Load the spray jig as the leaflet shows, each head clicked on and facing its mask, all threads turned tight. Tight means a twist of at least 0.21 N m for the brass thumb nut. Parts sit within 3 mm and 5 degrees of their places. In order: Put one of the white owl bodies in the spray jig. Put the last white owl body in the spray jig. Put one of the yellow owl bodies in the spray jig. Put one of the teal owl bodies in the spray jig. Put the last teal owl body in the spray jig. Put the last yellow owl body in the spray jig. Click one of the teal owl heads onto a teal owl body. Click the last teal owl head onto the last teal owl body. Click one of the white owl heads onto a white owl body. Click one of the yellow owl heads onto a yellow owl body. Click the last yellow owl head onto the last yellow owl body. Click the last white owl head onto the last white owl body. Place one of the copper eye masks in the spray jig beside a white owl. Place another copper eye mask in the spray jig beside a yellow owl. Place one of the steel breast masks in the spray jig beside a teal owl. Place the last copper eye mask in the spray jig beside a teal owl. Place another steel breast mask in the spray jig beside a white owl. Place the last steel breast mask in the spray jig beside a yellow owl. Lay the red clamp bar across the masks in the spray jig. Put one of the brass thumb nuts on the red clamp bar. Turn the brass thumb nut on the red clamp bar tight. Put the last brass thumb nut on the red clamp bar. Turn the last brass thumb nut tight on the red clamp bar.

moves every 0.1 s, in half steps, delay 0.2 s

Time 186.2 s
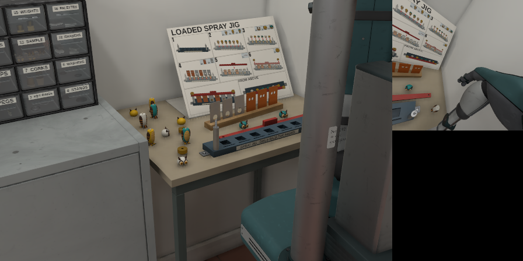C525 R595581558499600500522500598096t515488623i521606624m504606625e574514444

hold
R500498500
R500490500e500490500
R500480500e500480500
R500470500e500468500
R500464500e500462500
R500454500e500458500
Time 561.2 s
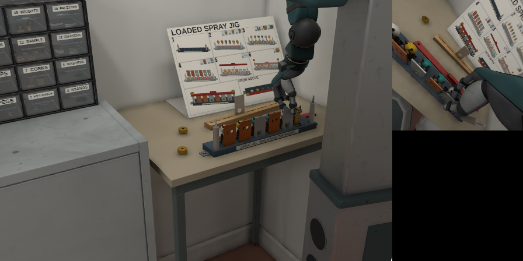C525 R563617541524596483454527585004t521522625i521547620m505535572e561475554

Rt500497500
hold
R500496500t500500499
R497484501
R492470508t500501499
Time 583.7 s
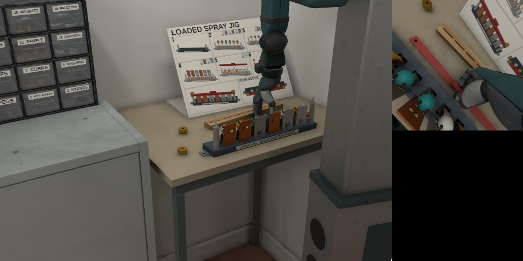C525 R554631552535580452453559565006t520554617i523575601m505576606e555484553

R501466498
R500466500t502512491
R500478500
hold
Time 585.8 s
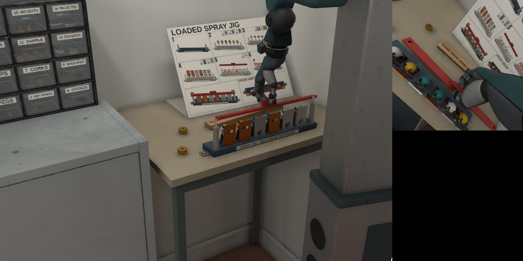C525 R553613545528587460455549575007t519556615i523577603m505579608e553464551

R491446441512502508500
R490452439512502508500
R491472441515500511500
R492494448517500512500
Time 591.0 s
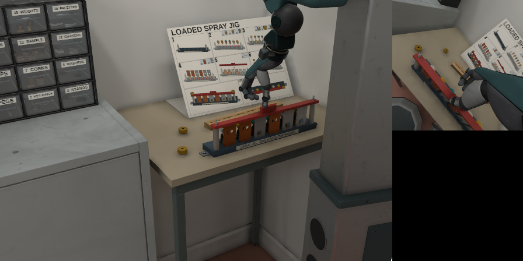C525 R539606525517597485439523576023t515540624i523578603m504579608e532466540

hold
hold
hold
Rt500498501i500501503
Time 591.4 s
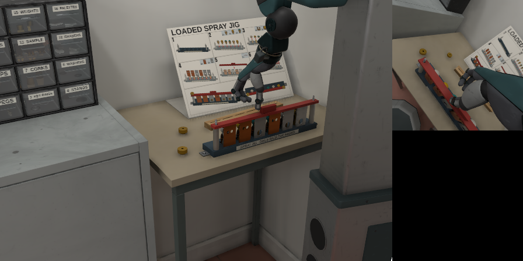C525 R537607524517597485436522574023t515540624i523578603m504579608e529467539

Rt499488503i500506513m500503505
Rt499470503i500520520m501511511
Rt500457500i501528516m501519515
Rt501460496i501522506m502520511
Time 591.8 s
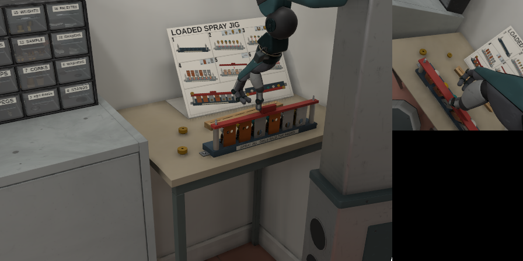C525 R537607524517597485436522574041t515528627i523586617m505583613e529467539

Ri500507501m501517506
Rt500488497m501509502
hold
hold
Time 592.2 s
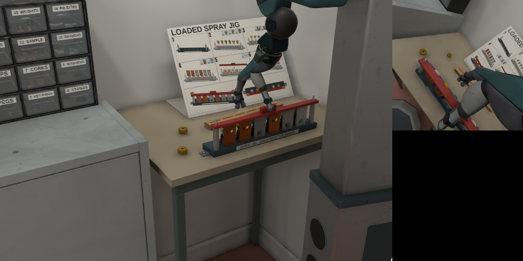C525 R537607524517597485436522574096t516490624i524606624m506605625e529467539

hold
R480496496502492501500t500511501i500484501m500487500
R458494490505484504500
R438492486506478505500t500515501i500487500m500488500
R427492481506476507500t500512500i500489500m500488500
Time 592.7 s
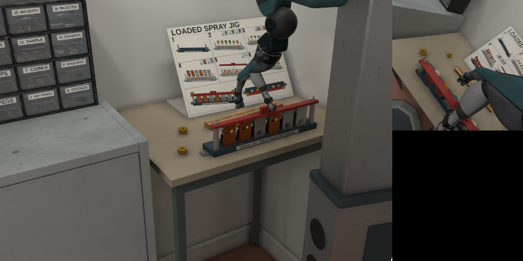C525 R535607524517598486435522573096t515490624i524602625m506603625e528467538

R421494480506476507500t500513500i500487500m500488500
R422496478507478510500t500513500i500487500m500488500
R420500478507478510500t500512500i500495500m500488500
R420502478505480509500t500509500i500495500m500495500
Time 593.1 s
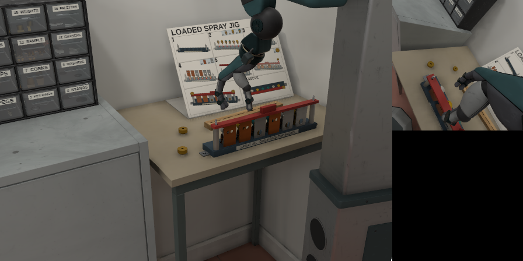C525 R519605520514599494422515560058t515509624i524580625m506584625e516464525

R420502478505482509500t500502500m500495500
R422502478504484511500t500502500m500497500
R424506479504484511500
R426514480505486509500t500502500
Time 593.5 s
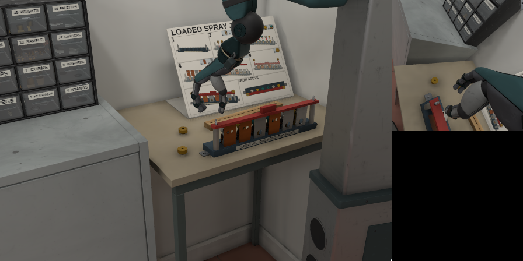C525 R503606517508600499413507549042t515518625i524574625m506576625e509465515

R439534484503488508500t500504500i500498500m500498500
R456556487502492505500t500501500i501500500m500500501
R477572492500496504500i500501500m500501500
R491574496i500501500m500501500
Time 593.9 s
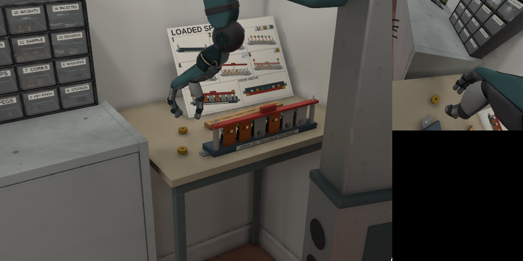C525 R490609514503600502409502541038t515520625i524573625m506573625e505468510

R499566497
R500550500
R502528501
hold
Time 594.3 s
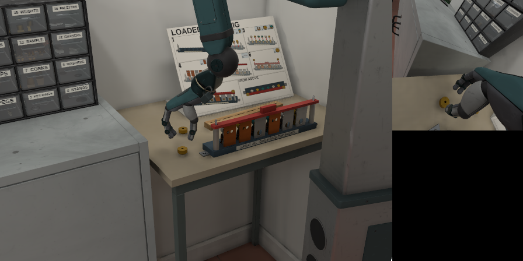C525 R487625512501600502408500540038t515520625i524574625m506574625e503486508

R500500500
hold
R500502500
R500512500
R501520498
